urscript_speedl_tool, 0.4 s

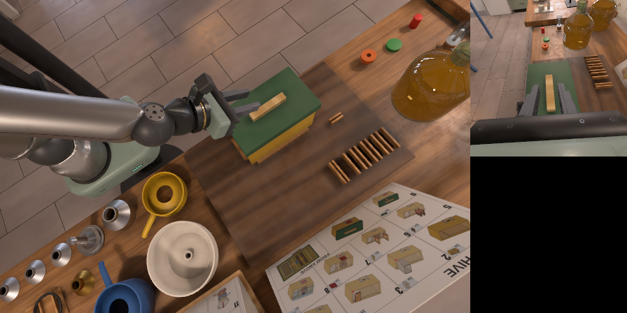R -55 515 277, 70 56 44, 54 0 -84, 30. Base. Camera 768, -16 95 28, 99 16 0

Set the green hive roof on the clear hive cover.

speedl(in_tool([0.007, -0.001, -0.022, 0.00, 0.00, 0.00]), a=5)
rq_move(186)
set_base([0.000, 0.000, 0.000])
